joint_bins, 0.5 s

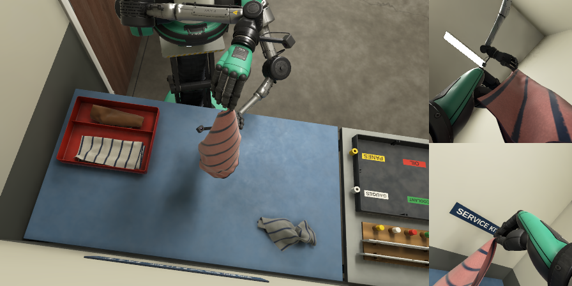R joints 137 0 -99 65 54 -98 80, 574 0 1457, 58 -33 -74, 64 -37 67, 0, tips 14 46 124, 22 51 126, 4 49 125, -13 47 122, -27 49 109. L joints 58 23 -84 79 -107 -93 131, 540 36 1199, 80 -8 60, 59 -7 -80, 0, tips 15 -42 125, 24 -52 126, 5 -51 126, -12 -47 121, -27 -49 109. Torso joints 326. Base. Camera 896 -146 2083, -34 13 -93, 19 98 7

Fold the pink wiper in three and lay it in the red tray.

128 128 128 128 128 128 128 0 128 128 128 128 128 128 128 128 128 128 128 128 128 128 128 127 159 125 169 135 142 140 0 128 128 128 128 128 128 128 128 128 128 128 128 128 128 128 128 128 128 128
